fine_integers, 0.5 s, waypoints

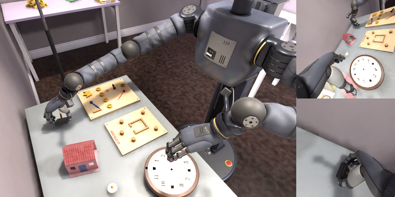R 768 -288 34, 0 0 -100, 93 -36 0, 55, tips 15 8 125, 21 77 126, 4 80 125, -12 78 122, -28 90 109. L 489 234 205, 0 0 -100, -79 61 0, 96, tips 15 12 123, 21 -106 124, 4 -106 125, -13 -107 122, -28 -104 102. Base. Camera 787 428 726, -43 -60 -68, -82 57 1
76839,-28757,3444,-25878,-17808,-23,5512,1536,843,12454,2098,7705,12570,409,8004,12550,-1241,7813,12173,-2767,9002,10896,48926,23386,20529,13795,-28171,-6,9600,1511,1200,12309,2106,-10569,12422,399,-10624,12529,-1251,-10686,12156,-2813,-10440,10220,0,0,0

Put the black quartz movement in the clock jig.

68371,-22318,7202,-20182,-24081,-14,3440,1681,3275,12142,2037,6315,12260,411,7122,12382,-1237,7336,12077,-2770,8925,10888,48891,23383,20556,13798,-28178,-7,9600,1511,1200,12309,2106,-10569,12422,400,-10624,12529,-1251,-10686,12156,-2813,-10440,10220,-3,0,2
